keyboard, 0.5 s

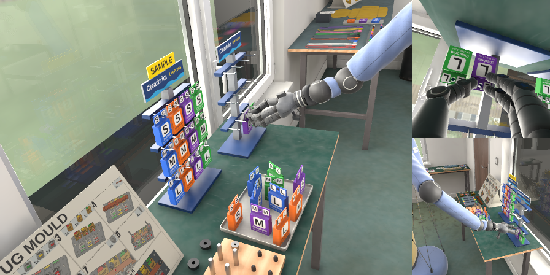R 111 586 1138, -84 41 35, -31 17 -94, 16, tips 0 -20 176, 15 19 178, -15 18 178. Base. Camera 692, -6 50 86, 99 13 0

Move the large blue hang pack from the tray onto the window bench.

> d34 r5 s35 k2 e1 l2 z2 thumb 0 -1 0 index 0 1 0 middle 0 1 0
